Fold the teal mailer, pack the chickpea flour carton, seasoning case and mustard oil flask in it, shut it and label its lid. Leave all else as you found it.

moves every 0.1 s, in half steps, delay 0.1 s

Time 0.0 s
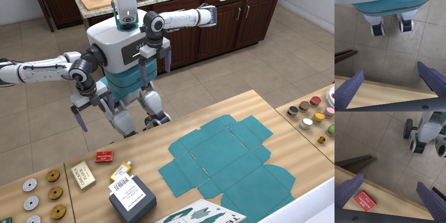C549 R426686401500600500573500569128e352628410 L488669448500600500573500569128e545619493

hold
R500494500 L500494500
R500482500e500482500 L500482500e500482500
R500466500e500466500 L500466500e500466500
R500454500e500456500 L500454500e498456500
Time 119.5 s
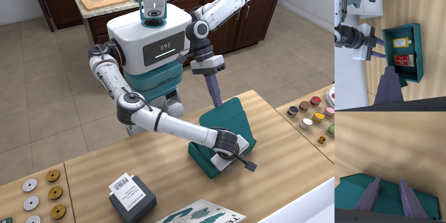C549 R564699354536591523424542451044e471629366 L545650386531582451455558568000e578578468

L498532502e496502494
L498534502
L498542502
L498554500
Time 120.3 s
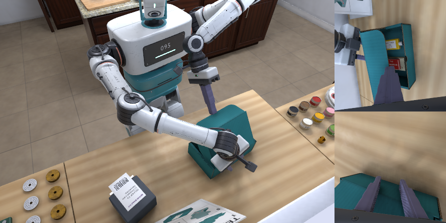C549 R564699354536591523424543451044e471629366 L543666389531582452455557569000e578581463

L517546473
L520538469
L522532465e501518480
L526526461
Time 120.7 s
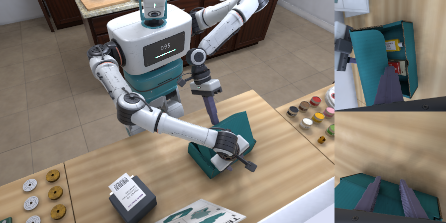C549 R564699354536591523424542451044e471629366 L547675384531582452455557569000e579587458

L522518467
hold
L493494512
L470474544504500502500
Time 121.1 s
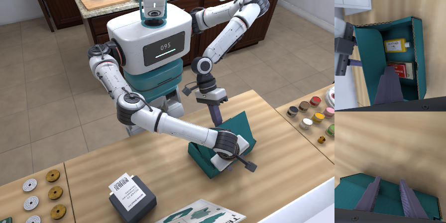C549 R564699354536591523424542451044e471629366 L551679377531582452455557569000e579590455

L463456556510500507500
L467446552521500513500
R500500500 L480438531527500517500
L498428502525500517500
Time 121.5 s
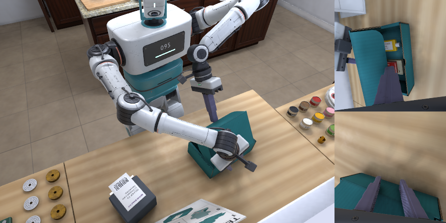C549 R564699354535591523424543451044e471629366 L544671388527587459453549573000e580585460

L507438488519500513500
L506470492
hold
L500500500
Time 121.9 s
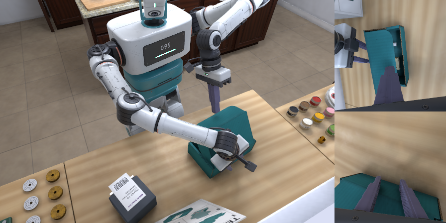C549 R564699354535591523424543451044e470629366 L544659387518594471449534579000e582585462

L500500500500500500500
hold
hold
L509498486502500502540
L520494469506500504540
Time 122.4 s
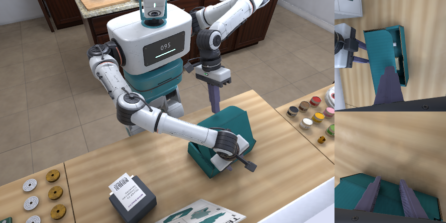C549 R564699354536591523424543451044e470629366 L545659387518594471449534579000e582585462

L524494463508500506540
L520498467508502504540
L515510477504502502540
L507524488500500500527e498508492
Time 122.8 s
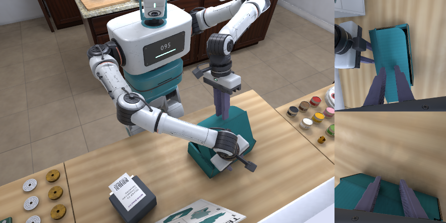C549 R564699354535591523424542451044e470629366 L549659379515596477448528581031e581588458

L506534492e500506496
L506536492496500498500
L507536488492500496500
L511534483490500495500
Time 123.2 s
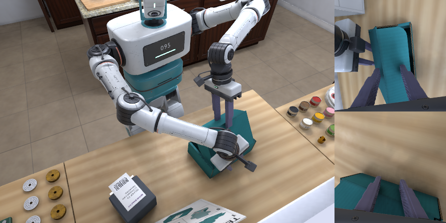C549 R564699354536591523424543451044e470629366 L551665377516595475448530580048e581591456

L506534492488500491500
L496536506485500489500
L493534512483500489500
L491534514484498491500
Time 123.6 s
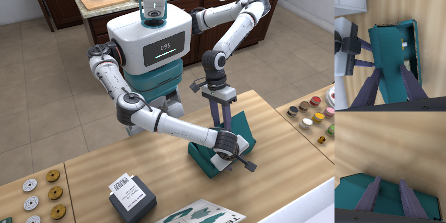C549 R564699354536590523424543451044e470629366 L551673377522591465451541577048e582591456

L493540512486498491500
L495542510488500491500
L494542508492500494500
L496540506494500496500
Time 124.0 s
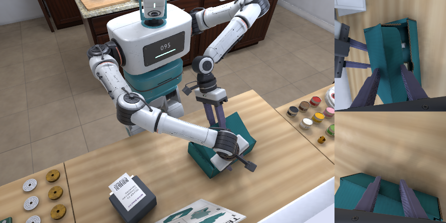C549 R564699354536590523424543451044e470629366 L549680380528585456454553572049e580590456

L498526502
L500512502502500502500
L500504504514500509500
L498500506527498517500
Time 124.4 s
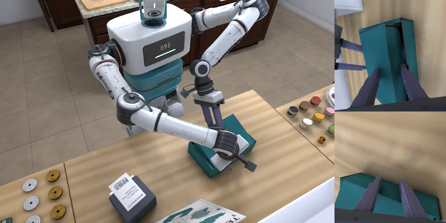C549 R564699354535590523424543451044e470629366 L548684381529584455455554571049e580592454

L496500508533498522500
L496500508533500522500
L496502506533500522500
L496506506533500522500
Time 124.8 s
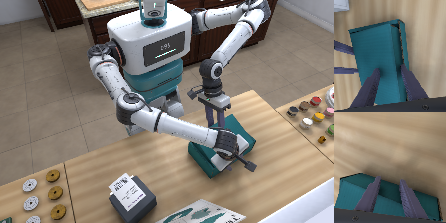C549 R564699354536591523424543451044e470629366 L548684382516596476448529581049e583595454

L496514506531500520500
L494520506529500519500
L496526506519500513500
L496528504510500507500
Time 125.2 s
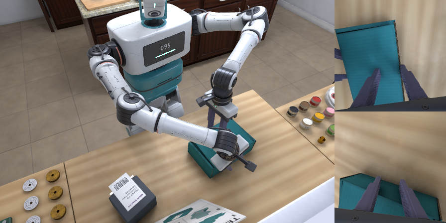C549 R564699354536591523424542451044e470629366 L547687383502600497446504584048e583603449

L496518504
hold
hold
R497466478 L498484502e496488502
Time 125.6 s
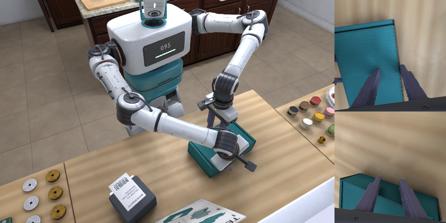C549 R564699354536591523424543451044e470629366 L547689383500600499446501584047e583606448

R492430458 L498464502e494478506
R484408457498502500500 L500452498
R480416469 L500456500
R487448483500500500500 L500472500
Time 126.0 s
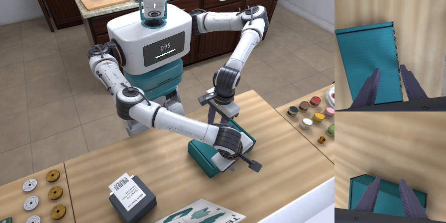C549 R561684347536591522424542451044e471624366 L547682384500600499446500584048e582603449

R496484494
hold
R500500500
hold
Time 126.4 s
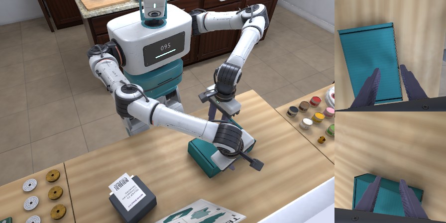C549 R560680345536591523424542451044e471621367 L546680384500600500446500584048e582601449

B499500499
B494500489
B484500472
R496498500 L496498500 B475501456
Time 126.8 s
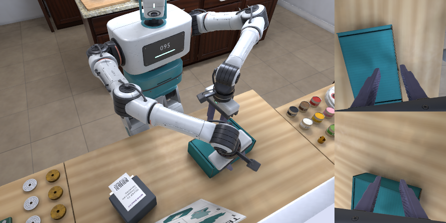C549 R557680345536591522422542453044e469621367 L544680383500600500448500585048e581601449

R494496500 B470501448
B472501450
B478501462
B489501480
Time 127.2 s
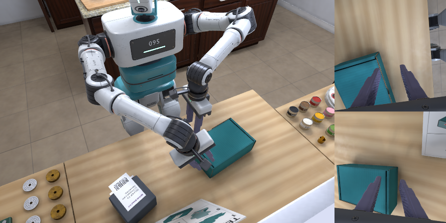C549 R529679345539591516417542465044e447621380 L522679385500600500461500592048e569601444

hold
R506504500 L504502498
hold
L500500502
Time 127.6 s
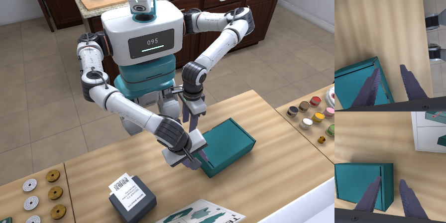C549 R527680345539591516416542466044e442621383 L520680385500600500463500593048e567601444

hold
hold
R474488501486486503505 L522500495500498502500
R448476505470470508500 L542498490498496504500
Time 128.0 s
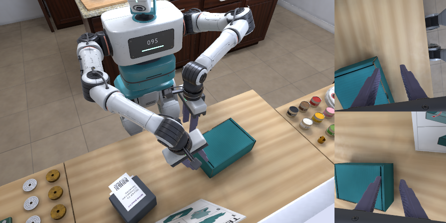C549 R526680346539591515416542465044e442621383 L520680386500600500463500593048e567601444

R434480507462462508500 L550496489498496504500
R430494508458460510500 L550498489498496504500
R428502506458458510500 L549498487498494504500
R428502506460458510500 L548498490498494504500
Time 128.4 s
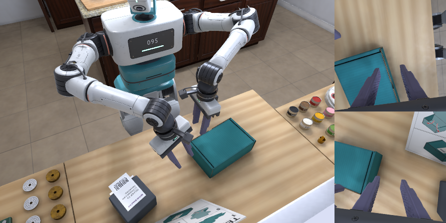C549 R511676347531595497429521433049e425613382 L531679383496600498459500591048e573603447

R428500504460458510500 L550496489498496502500
R428500500458458510500 L549496487496496502500
R430500496458458510500 L549498487496496504500
R430498494460458510500 L550498489498494504500
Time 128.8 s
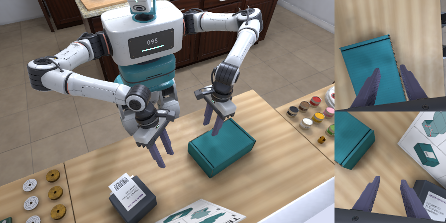C549 R495676347528593475453491412049e407609384 L542678380493600496456501590048e578605450

R429498490460458510500 L550498489498494504500
R429500490458460510500e417508530 L547498488498496502500
R429500490458460510500e416516536 L547498488498496502500
R429498490460458510500e408526545 L548498490498496504500
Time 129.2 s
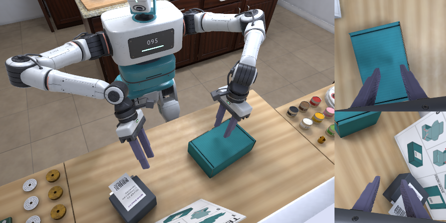C549 R480676345532584456484459410049e388610389 L553678378491599495453500588048e582607453

R429498490460458510500 L550498489498496504500
R429498490458460510500 L550496489498494504500
R429498488458460510500 L547496488498494502500
R429500488458458510500 L549498487498496502500
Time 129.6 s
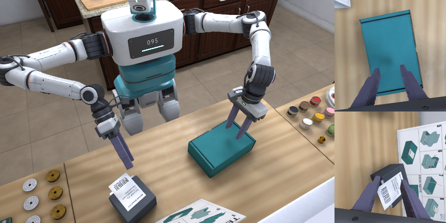C549 R464675342542571443514433427049e367618401 L563677375487599493449500586048e585609454

R429500490458458510500 L550498489498496504500
R433498489460462510500 L546498490496494504500
R460498492474478505500 L528498493
R486500497 L510500497
